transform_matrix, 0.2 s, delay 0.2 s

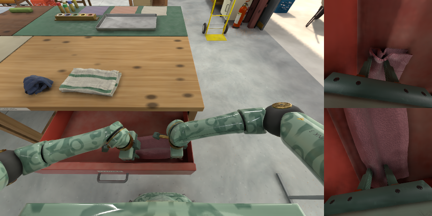R 355 -56 671, 0 2 -100, 100 -1 0, 35. L 348 119 674, -1 -21 -98, 100 -1 0, 35. Base. Head 0 54. Camera 170 0 1287, 58 0 -81, 0 -100 0
right matrix: 0.013 1.000 -0.003 0.355 1.000 -0.013 0.020 -0.056 0.020 -0.004 -1.000 0.671; gripper: 0.035
left matrix: 0.012 1.000 -0.006 0.348 0.978 -0.013 -0.206 0.119 -0.206 -0.003 -0.978 0.674; gripper: 0.035
base: 0.000 0.000 0.000
head: 0.001 0.951

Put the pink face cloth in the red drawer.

right matrix: 0.013 1.000 -0.004 0.358 1.000 -0.013 0.020 -0.056 0.020 -0.004 -1.000 0.670; gripper: 0.070
left matrix: 0.012 1.000 -0.007 0.352 0.979 -0.013 -0.201 0.120 -0.201 -0.004 -0.980 0.674; gripper: 0.070
head: 0.002 0.951
